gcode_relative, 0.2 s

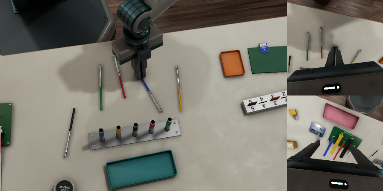R 603 -398 175, 0 0 -100, 0 100 0, 128. L 628 176 14, 17 3 -99, -15 99 0, 5. Camera 1145 -68 1258, -34 17 -93, 34 94 5

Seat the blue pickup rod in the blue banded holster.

T2 G91 G1 X1.9 Y-1.8 Z7.1 A0.0 B-0.3 C0.5 S0.4
